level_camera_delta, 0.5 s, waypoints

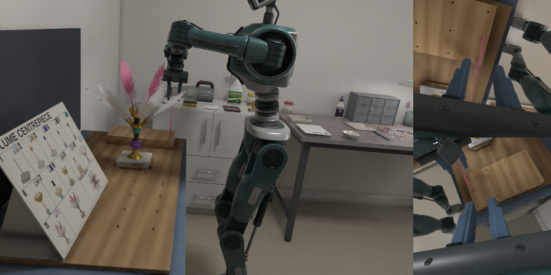R -148 204 1729, -11 73 -68, -99 0 17, 18. L -114 317 1565, 0 100 0, 100 0 3, 32. Base. Camera 548, 3 30 95, 99 -11 0

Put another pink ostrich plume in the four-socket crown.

R500500500 L500568500500500500500 B500500500
